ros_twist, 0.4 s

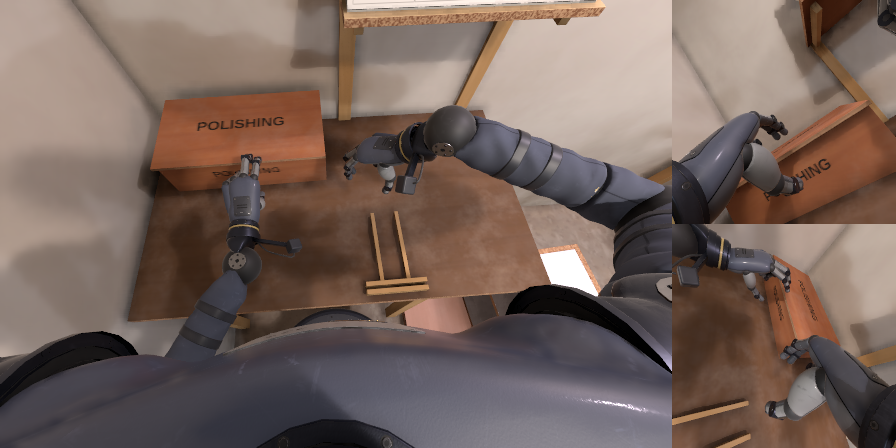R 437 -110 177, 0 0 -100, 59 81 0, 70, tips 15 5 124, 24 89 125, 6 89 125, -10 40 66, -21 39 60. L 491 140 143, 81 -2 -59, -59 1 -81, 70, tips 15 -4 125, 24 -89 126, 6 -89 125, -10 -40 66, -22 -39 59. Base. Head -6 66. Camera 110 -6 692, 41 -4 -91, -10 -100 0

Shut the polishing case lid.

right_twist: {linear: {x: 0.000, y: 0.000, z: 0.000}, angular: {x: 0.00, y: 0.00, z: 0.00}}
right_gripper: {position: 0.070}
right_thumb: {thumb_x: 0.000, thumb_y: 0.000, thumb_z: 0.000}
right_index: {index_x: 0.000, index_y: 0.000, index_z: 0.000}
right_middle: {middle_x: 0.000, middle_y: 0.000, middle_z: 0.000}
right_ring: {ring_x: 0.000, ring_y: 0.000, ring_z: 0.000}
right_little: {little_x: 0.000, little_y: 0.000, little_z: 0.000}
left_twist: {linear: {x: -0.087, y: 0.012, z: 0.033}, angular: {x: 0.00, y: 0.29, z: 0.01}}
left_gripper: {position: 0.070}
left_thumb: {thumb_x: 0.000, thumb_y: -0.003, thumb_z: 0.001}
left_index: {index_x: 0.000, index_y: 0.000, index_z: 0.000}
left_middle: {middle_x: 0.000, middle_y: 0.000, middle_z: 0.000}
left_ring: {ring_x: 0.000, ring_y: 0.000, ring_z: 0.000}
left_little: {little_x: 0.000, little_y: 0.000, little_z: 0.000}
cmd_vel: {linear: {x: 0.000, y: 0.000}, angular: {z: 0.000}}
head: {pan: 0.00, tilt: 0.00}
